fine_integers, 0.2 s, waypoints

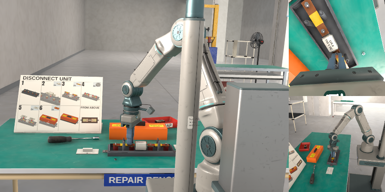R 440 257 898, 0 1 -100, -91 42 1, 9. Base. Camera -860 358 1339, 98 -12 -18, -11 -99 4
44050,25745,89838,-16926,26388,198,904,0,0,0

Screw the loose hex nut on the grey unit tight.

44138,25473,89723,-14237,28030,33,0,8,0,0
